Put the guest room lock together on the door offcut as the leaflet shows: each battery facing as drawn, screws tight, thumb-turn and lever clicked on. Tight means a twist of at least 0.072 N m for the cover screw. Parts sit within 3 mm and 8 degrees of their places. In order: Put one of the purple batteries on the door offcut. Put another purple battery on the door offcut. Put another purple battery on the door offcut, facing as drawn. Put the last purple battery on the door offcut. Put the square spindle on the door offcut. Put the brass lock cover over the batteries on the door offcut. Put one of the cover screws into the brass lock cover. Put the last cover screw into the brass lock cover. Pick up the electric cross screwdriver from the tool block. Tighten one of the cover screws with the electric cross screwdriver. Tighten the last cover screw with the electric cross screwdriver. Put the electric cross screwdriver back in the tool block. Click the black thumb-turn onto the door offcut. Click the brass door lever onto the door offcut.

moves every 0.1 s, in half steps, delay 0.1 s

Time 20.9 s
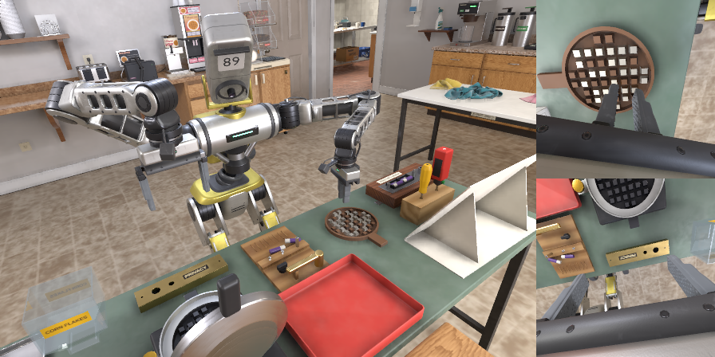C528 R446587396500600500415500447110e384539432 L548647474500600500476500597021e587583530

L398512439500514500500e474496368
L398516439500512500500e464504373
L398518441499512502500e449508378
L398522441499512502500
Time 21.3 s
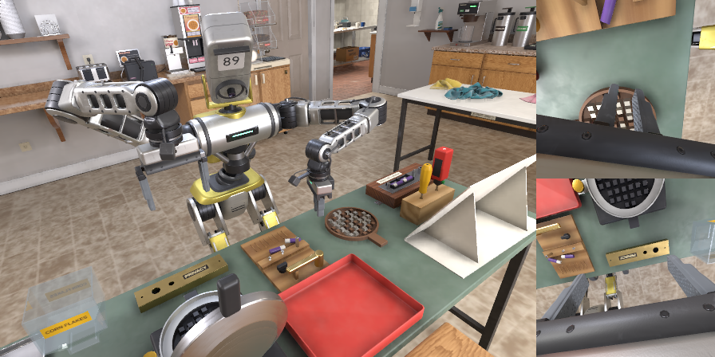C528 R446587396500600500415500447110e384539432 L525650460501600501485499599021e578583501

L403524443499512502500
L427528455497510501500
L453530471498506499500
L477520486
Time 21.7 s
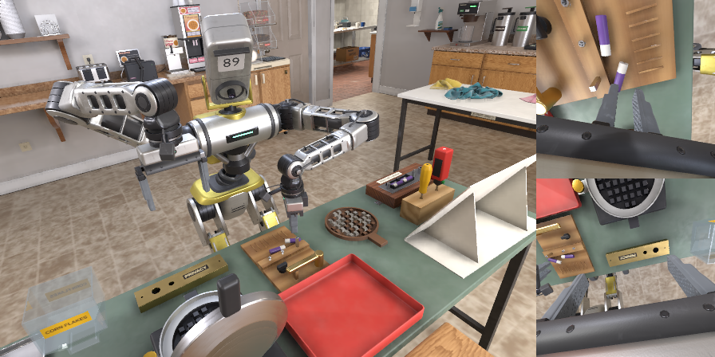C528 R446587396500600500415500447110e384539432 L507655449500600500493500600021e567588484

hold
hold
hold
L500516500499504502500
